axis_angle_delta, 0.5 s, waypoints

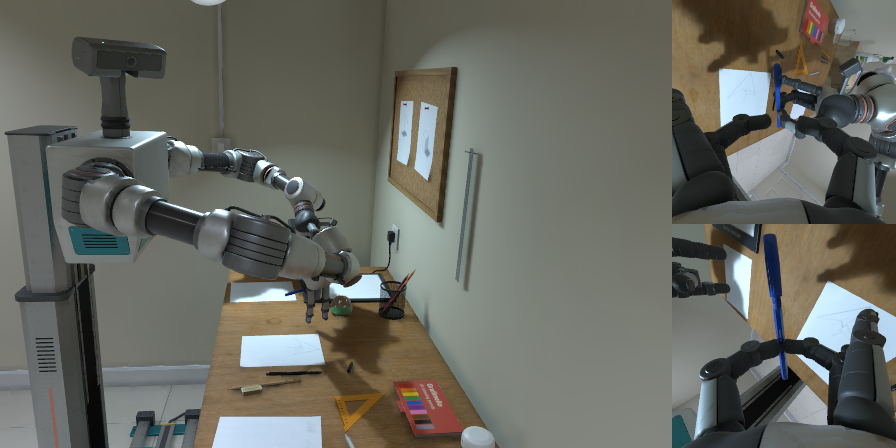R 512 -12 154, -21 63 -75, 38 -66 -65, 1, tips 0 -13 129, 23 86 142, 0 6 131, -23 79 145. L 542 60 222, 15 -75 -65, 14 -63 76, 26, tips 0 23 129, 23 -103 129, 0 -21 131, -23 -103 129. Base. Camera 424 -1299 697, 12 96 -26, 99 -12 4

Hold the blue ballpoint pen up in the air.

right position: -2.6 0.1 1.6; rotation: 0.43 0.49 -0.76 15.5; gripper: 0.1; thumb: 0.0 0.6 -0.3; index: 0.0 0.3 -0.2; middle: 0.0 -0.8 -0.4; ring: 0.0 0.0 0.0
left position: 0.5 -2.0 -1.9; rotation: -0.84 -0.46 0.28 0.2; gripper: 2.5; thumb: 0.0 0.0 0.0; index: 0.0 0.0 0.0; middle: 0.0 0.0 0.1; ring: 0.0 0.0 0.0
base: 0.0 0.0 0.0
